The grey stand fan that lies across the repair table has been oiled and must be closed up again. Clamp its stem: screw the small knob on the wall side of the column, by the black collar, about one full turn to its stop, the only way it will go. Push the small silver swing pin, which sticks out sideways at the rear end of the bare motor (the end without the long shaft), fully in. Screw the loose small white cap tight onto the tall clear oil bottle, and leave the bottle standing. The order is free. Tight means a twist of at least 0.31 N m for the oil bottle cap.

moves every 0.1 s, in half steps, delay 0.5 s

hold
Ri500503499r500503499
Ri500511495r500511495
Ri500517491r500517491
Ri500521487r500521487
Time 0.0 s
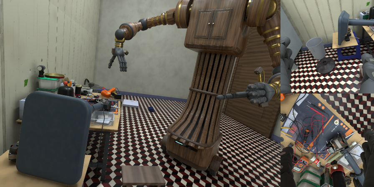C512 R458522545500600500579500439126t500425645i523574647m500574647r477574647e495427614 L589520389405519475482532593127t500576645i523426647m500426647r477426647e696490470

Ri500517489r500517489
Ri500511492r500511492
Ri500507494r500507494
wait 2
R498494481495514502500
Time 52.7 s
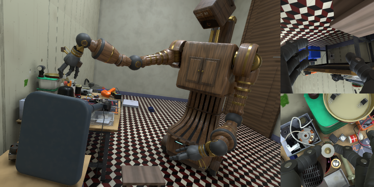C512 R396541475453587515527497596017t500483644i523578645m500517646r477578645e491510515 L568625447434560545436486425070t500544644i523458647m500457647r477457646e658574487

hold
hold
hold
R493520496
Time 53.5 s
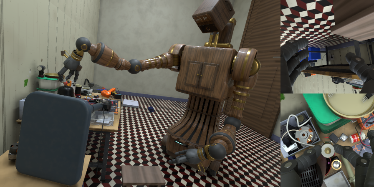C512 R396544475453587515527497596017t500483644i523578645m500517646r477578645e491514515 L568628447434560545436486425070t500544644i523458647m500457647r477457646e658578488

R496530496500502500500
R497520496
R500514500
R500516500
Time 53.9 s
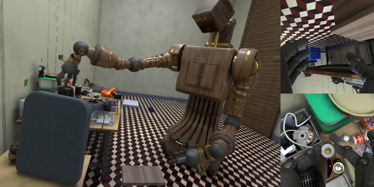C512 R394552474454587516527497596017t500483644i523578645m500517646r477578645e491510513 L568628447434560545436486425070t500544644i523458647m500457647r477457646e658578488

R500514500
R500506500
hold
hold
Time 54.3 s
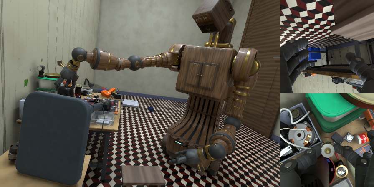C512 R393558473454587517527496596017t500483644i523578645m500517646r477578645e491508512 L568628447434560545436486425070t500544644i523458647m500457647r477457646e658578488

Rt500520491m500468484
Rt500507498m500488496
Rt500499500m500501500
Rt500498500m500502500
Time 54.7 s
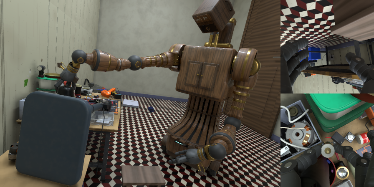C512 R393560473454587516527497596017t500483644i523578645m500517646r477578645e491507512 L568628447434560545436486425070t500544644i523458647m500457647r477457646e658578488

Rt500497500m500502500
Rt500496500m500503500
Rt500494500i500512494m500504500r500512494
Ri500516491r500516491
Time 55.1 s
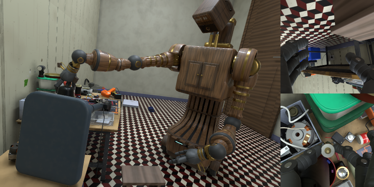C512 R393560473454587516527497596019t500482644i523578645m500518646r477578645e491507512 L568628447434560545436486425070t500544644i523458647m500457647r477457646e658578488

Ri500519488r500515491
Rr500511492
Ri500509493m500501500r500510492
Rt500499500i500505495r500508493
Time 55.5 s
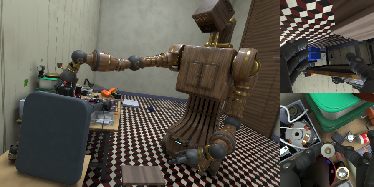C512 R393561474454587516527496596026t500478644i523578645m500522646r477578645e491508512 L568628447434560545436486425070t500544644i523458647m500457647r477457646e658578488

Rt500499501
Ri500502498
Rr500502499
R500496500
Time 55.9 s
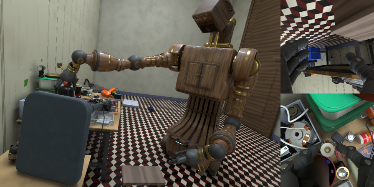C512 R393561474454587516527496596032t500474644i523598633m500524646r477595635e491508512 L568628447434560545436486425070t500544644i523458647m500457647r477457646e658578488

R500478500
R502456501
R503442508496502498500
R504444520490506493500t500505500m500496500
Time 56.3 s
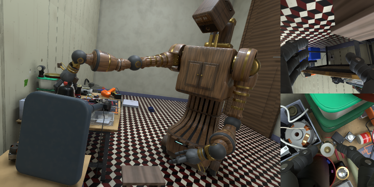C512 R393561474454587516527496596034t500473645i523602629m500525646r477602629e491508512 L568628447434560545436486425070t500544644i523458647m500457647r477457646e658578488

R508462538485510490500
R514486552481510488500t500506500m500495500
R520514568484506488500t500506500m500495500
R525532580488502488500t500505500m500496500
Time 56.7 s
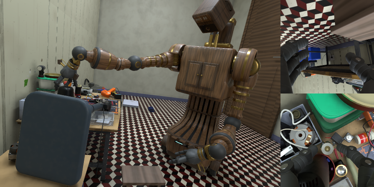C512 R393553474454588516528497596034t500473645i523602629m500525646r477603629e491509513 L568628447434560545436486425070t500544644i523458647m500457647r477457646e658578488

R536546585493496488500t500505500m500496500
R548554588497490487500t500505500m500496500
R558554587501482489500t500505500m500496500
R563552585504478491500t500505500m500495500
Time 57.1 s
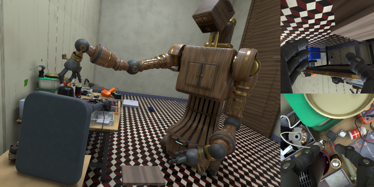C512 R397549485462592507534507594023t500479645i523602629m500520646r477603629e488519525 L568628447434560545436486425070t500544644i523458647m500457647r477457646e658578488

R564550583509478491500t500505500m500495500
R557550575510480494500t500505500m500495500
R534554548506486496500t500505500m500495500
R513558520502494496500t500505500m500495500
